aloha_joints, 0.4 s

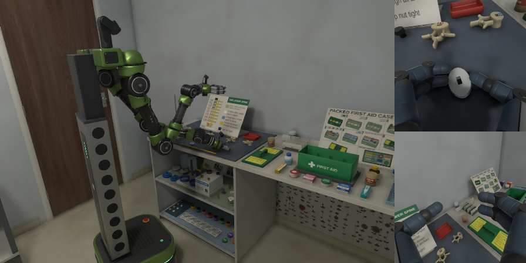R joints -1 11 139 17 -62 88, 629 -248 1228, 91 -42 -8, -42 -90 -7, 54, tips 0 -36 134, 12 35 135, -12 35 135. L joints -45 31 51 -26 -24 129, 675 -201 817, 86 19 -47, 11 -97 -21, 28, tips 0 22 128, 12 -21 129, -12 -24 130. Torso joints 583. Base. Camera -383 -1523 1507, 50 80 -32, 83 -55 -6
[-0.788, 0.538, 0.895, -0.454, -0.424, 2.258, 0.22, 0.000, 0.022, 0.128, 0.012, -0.021, 0.129, -0.012, -0.024, 0.130, -0.012, 0.196, 2.421, 0.288, -1.079, 1.528, 0.43, 0.000, -0.036, 0.134, 0.012, 0.035, 0.135, -0.012, 0.035, 0.135, 0.583, 0.000, 0.000, 0.000]

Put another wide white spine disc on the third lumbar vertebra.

[-0.788, 0.531, 0.923, -0.433, -0.445, 2.236, 0.09, 0.000, 0.018, 0.127, 0.012, -0.019, 0.129, -0.012, -0.018, 0.129, -0.012, 0.197, 2.421, 0.288, -1.079, 1.528, 0.43, 0.000, -0.036, 0.134, 0.012, 0.034, 0.134, -0.012, 0.035, 0.135, 0.583, 0.000, 0.000, 0.000]
